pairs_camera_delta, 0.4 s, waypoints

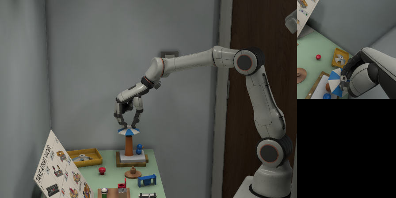R -91 112 2032, -4 96 27, -100 -3 -3, 16, tips 21 42 177, 33 80 178, 8 79 178, -14 60 80, -31 59 72. Camera 1581, 1 -96 -26

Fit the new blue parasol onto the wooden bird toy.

position x=+0 y=+20 z=+5 grip=-15 thumb thumb_x=+1 thumb_y=+15 thumb_z=-4 index index_x=-1 index_y=-7 index_z=-3 middle middle_x=+0 middle_y=-7 middle_z=-3 ring ring_x=+0 ring_y=+0 ring_z=+0 little little_x=+1 little_y=+0 little_z=+0
